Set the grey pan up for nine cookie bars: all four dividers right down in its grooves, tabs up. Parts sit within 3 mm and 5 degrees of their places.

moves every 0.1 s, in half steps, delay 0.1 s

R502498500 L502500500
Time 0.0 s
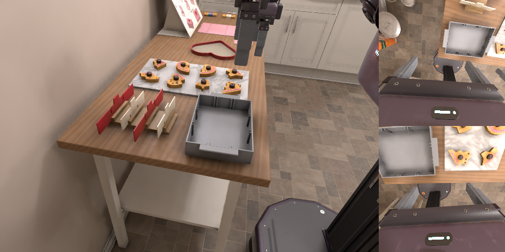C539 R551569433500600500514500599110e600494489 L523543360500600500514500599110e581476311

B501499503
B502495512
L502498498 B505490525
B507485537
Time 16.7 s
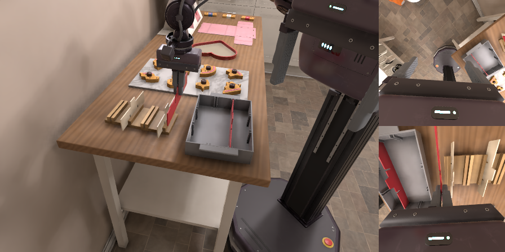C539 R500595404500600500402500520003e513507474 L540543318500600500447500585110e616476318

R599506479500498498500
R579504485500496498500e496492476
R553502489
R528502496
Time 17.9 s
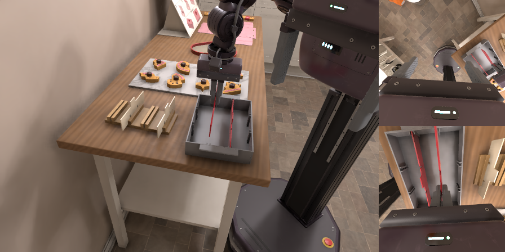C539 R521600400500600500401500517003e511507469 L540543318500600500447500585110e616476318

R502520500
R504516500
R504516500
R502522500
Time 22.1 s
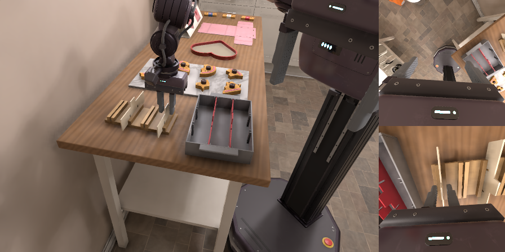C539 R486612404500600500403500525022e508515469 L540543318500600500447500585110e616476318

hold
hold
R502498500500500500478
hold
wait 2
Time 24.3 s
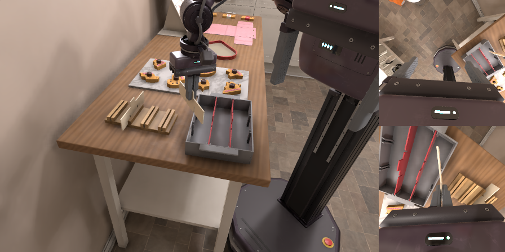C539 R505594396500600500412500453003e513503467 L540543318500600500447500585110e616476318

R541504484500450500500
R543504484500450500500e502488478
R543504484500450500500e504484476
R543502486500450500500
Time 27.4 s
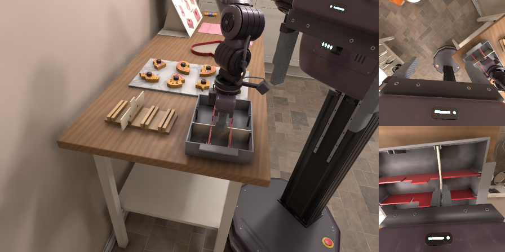C539 R526614388500600500483500402003e510507451 L540543318500600500447500585110e616476318

R502504500
hold
hold
R502506500500500500519
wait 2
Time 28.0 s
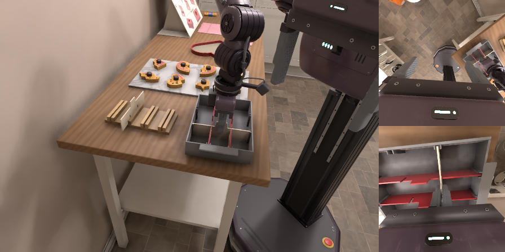C539 R526614388500600500483500402003e510507450 L540543318500600500447500585110e616476318

hold
hold
R502502502
hold
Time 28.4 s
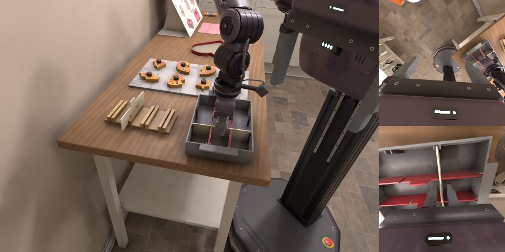C539 R526615388500600500483500402022e509507450 L540543318500600500447500585110e616476318

hold
R502484502
R502462500e509476509
R492442503500508500500e514468521
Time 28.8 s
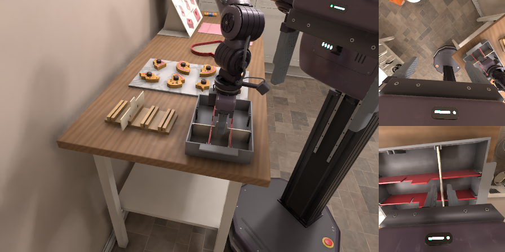C539 R526611388500600500483500401022e510505451 L540543318500600500447500585110e616476318

R477430510500522500500e513472535
R459438518500534500500e510482541
R442460521500546500500e505496538
R430482526500552500500e501506532
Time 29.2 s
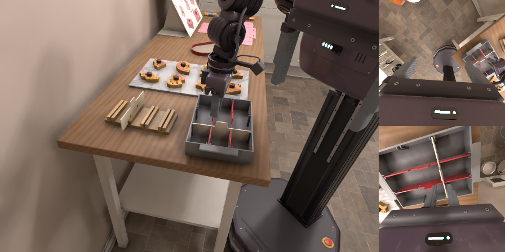C539 R517598392500600500459500409022e513501461 L540543318500600500447500585110e616476318

R426494526500552500500
R428500526502552500500
R428502526502552500500
R428502526500552502500
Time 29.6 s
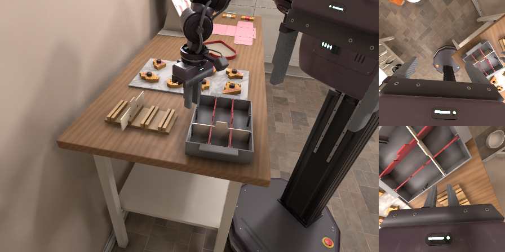C539 R500598397501600500426501433022e512504466 L540543318500600500447500585110e616476318

R428502526500552502500
R426502526500552500500
R426502526500552500500e496510496
R428502526500552502500e495508492
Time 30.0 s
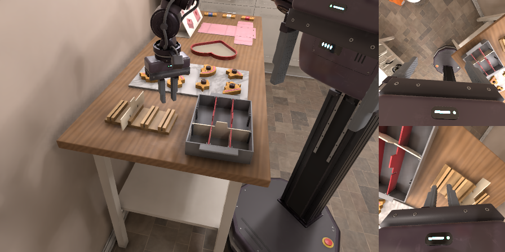C539 R483599403501600500405501468022e511507469 L540543318500600500447500585110e616476318

R428502524500552502500e493512489
R428502526500552502500
R428502526500550502500
R438502521500544500500
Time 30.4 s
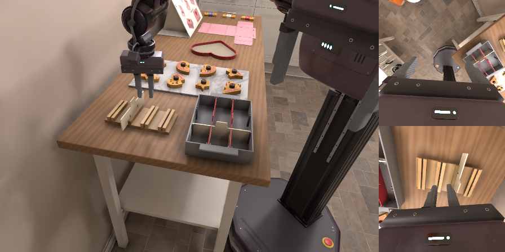C539 R466600409500600500400500508022e510510467 L540543318500600500447500585110e616476318

R455500516500534500500
R475498510500520502500
hold
R502498500
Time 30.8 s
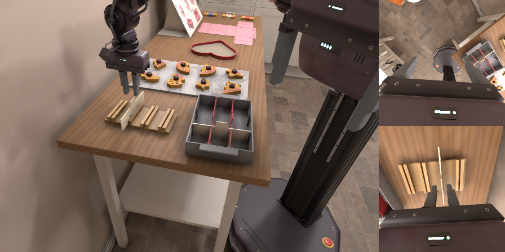C539 R459600412500600500403500525022e509511465 L540543318500600500447500585110e616476318

hold
hold
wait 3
R504496498
hold
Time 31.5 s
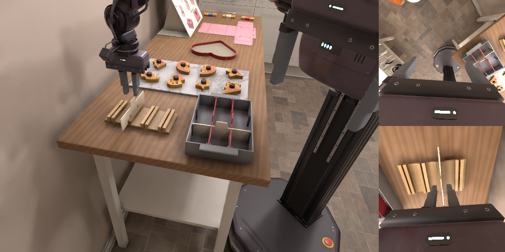C539 R459600412500600500403500524022e509511465 L540543318500600500447500585110e616476318

hold
hold
R504512502500502500500
R504526502
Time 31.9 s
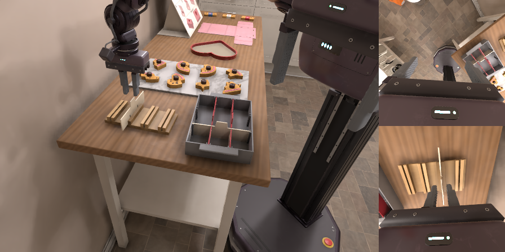C539 R459601411500600500403500525022e508512465 L540543318500600500447500585110e616476318

R504538502
R504544500
R502538500
R502526500e497506486
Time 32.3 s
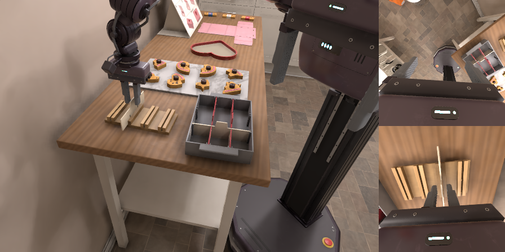C539 R459610411500600500403500525022e507516464 L540543318500600500447500585110e616476318

R504512500e497502486
hold
hold
hold
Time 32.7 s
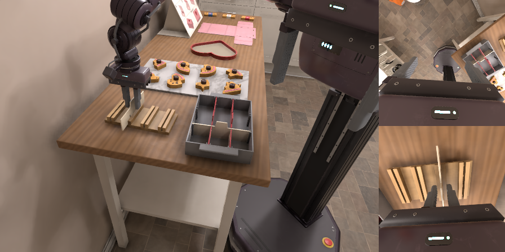C539 R459612411500600500403500525022e507516464 L540543318500600500447500585110e616476318

R504498500500500500478
hold
hold
hold
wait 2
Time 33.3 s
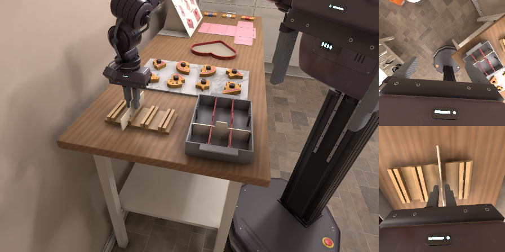C539 R459612411500600500403500525003e507516464 L540543318500600500447500585110e616476318

hold
hold
R502494500
R502472500
R504446500
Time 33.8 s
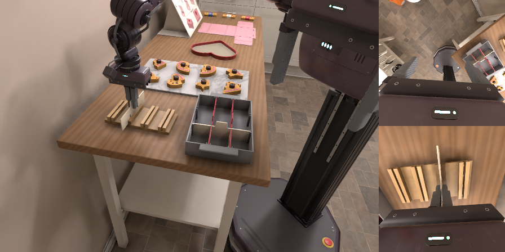C539 R459610411500600500403500525003e507515464 L540543318500600500447500585110e616476318

R518422500502496500500
R536414499502490500500
R558434497500472500500
R572464498500454500500e516474527
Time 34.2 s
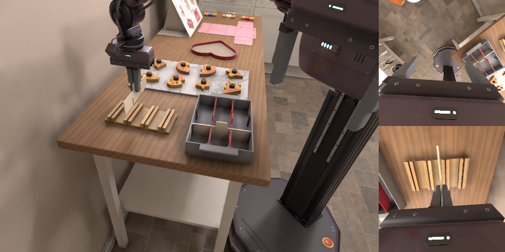C539 R466594411500600500401500515003e511508469 L540543318500600500447500585110e616476318

R580486497500446500500e514482525
R582498497500444498500e510492523
R582504497500444498500e508496519
R582504497500444500500e507496515
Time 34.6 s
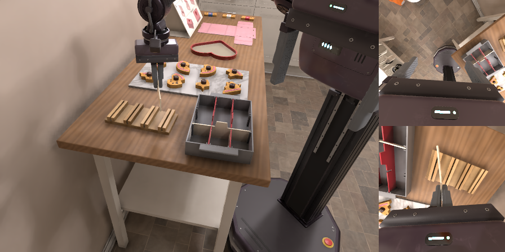C539 R484593410500600500404500472003e514505476 L540543318500600500447500585110e616476318

R582504495500444500500e507496511
R582504495500444500500e505496508
R582504497500444500500e505496506
R584504497500444498500e504494502
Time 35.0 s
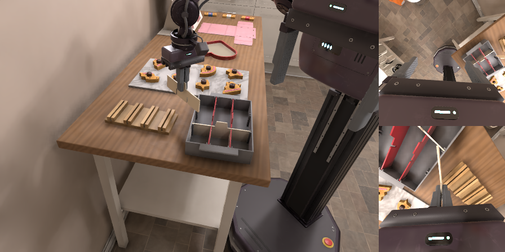C539 R502594409499600500425500434003e516504479 L540543318500600500447500585110e616476318

R582504497500444498500
R582504497500444500500
R582504497500446500500
R578504497500448498500
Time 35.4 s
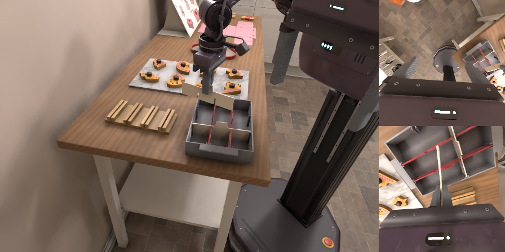C539 R519595409499600500460500408003e516503479 L540543318500600500447500585110e616476318

R564504496500458498500
R544502498500472500500e500488482
R522500500500486500500
hold
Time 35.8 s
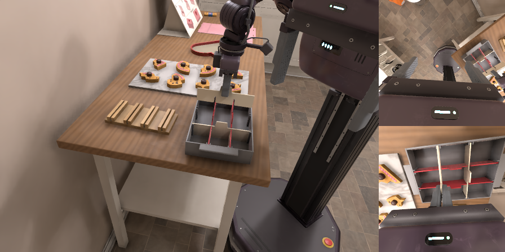C539 R529596408500600500483500402003e516501476 L540543318500600500447500585110e616476318

R502498500
R502498500500500500500
R502502500
R502514500
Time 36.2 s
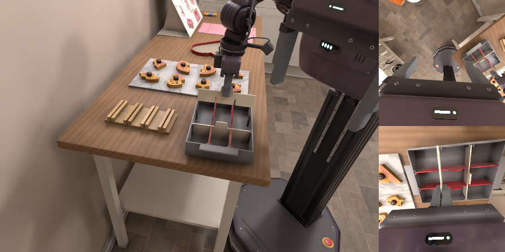C539 R529597408500600500483500401003e516501476 L540543318500600500447500585110e616476318

R502528498
R500528498
R500522500
R502516502
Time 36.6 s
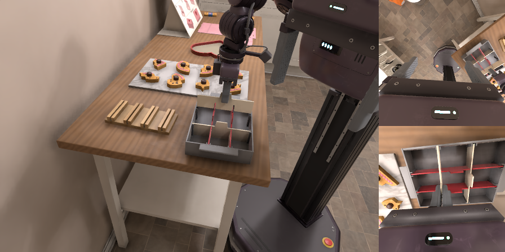C539 R529603408500600500483500402003e514504474 L540543318500600500447500585110e616476318

R504516502
R504520500
R502526500
R502528500
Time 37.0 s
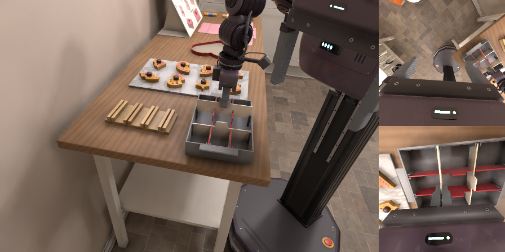C539 R529608408500600500483500402003e512506472 L540543318500600500447500585110e616476318

R500526500e487528493
R502522500e488530495
R502518500
R502514500
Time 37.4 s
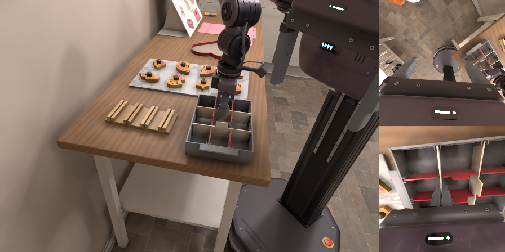C539 R529613408500600500483500402003e510511471 L540543318500600500447500585110e616476318

R502508500
R502504500
hold
hold
R502504500500500500532
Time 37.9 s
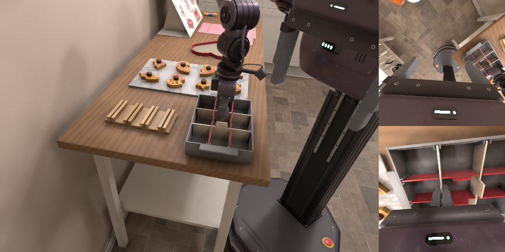C539 R529614408500600500483500402003e510511471 L540543318500600500447500585110e616476318

hold
hold
hold
hold
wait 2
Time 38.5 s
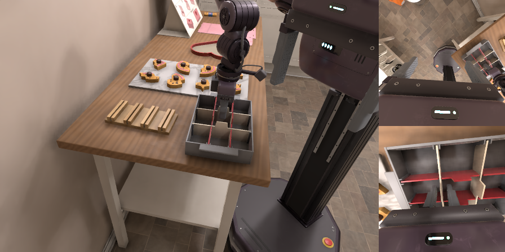C539 R529615408500600500483500402035e510512471 L540543318500600500447500585110e616476318

hold
R502494502
R502478502
R502458500
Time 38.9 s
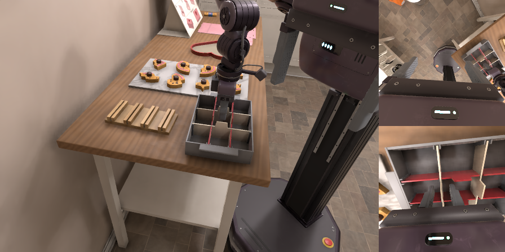C539 R529613408500600500483500402035e510511472 L540543318500600500447500585110e616476318

R504438500
R504424502
R508418501e523462516
R516418501
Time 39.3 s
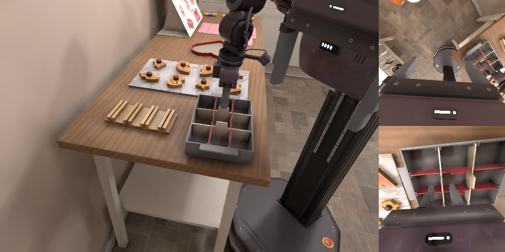C539 R529599408500600500483500402035e515504477 L540543318500600500447500585110e616476318

R530422501e525460510
R540432503e531452507
R540450503e526462504
R534470503
